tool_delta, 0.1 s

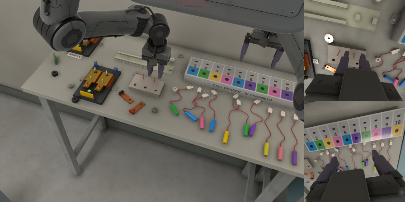R 374 634 718, 0 100 0, 94 0 -33, 94. L 31 758 771, 0 100 0, 94 0 -33, 30. Base. Camera 819, 2 77 64, 100 -2 0

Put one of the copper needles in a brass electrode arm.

R500500500 L500500515500500500483 B500500500
